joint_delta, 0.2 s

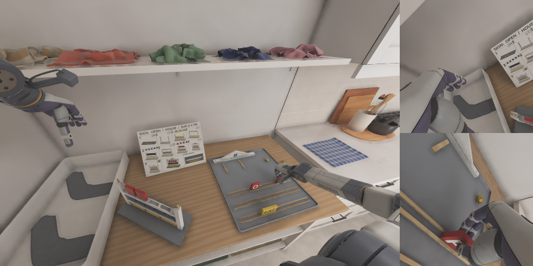R joints -15 74 -14 76 48 -22 15, 423 -681 55, -4 -31 -95, 99 -12 0, 10, tips 15 34 125, 24 60 125, 6 59 126, -10 40 66, -21 39 60. L joints 94 43 -62 99 67 -98 49, 592 200 510, 0 0 -100, -100 0 0, 96, tips 15 12 123, 21 -106 124, 4 -106 125, -13 -107 122, -28 -104 102. Torso joints 866. Base. Head -22 35. Camera 132 -33 744, 76 -30 -57, -37 -93 0

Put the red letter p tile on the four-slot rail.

R500500500500500500499499t500499500i500496501m499501500r500500500l501500499 L500499500500500500500500 B500500500
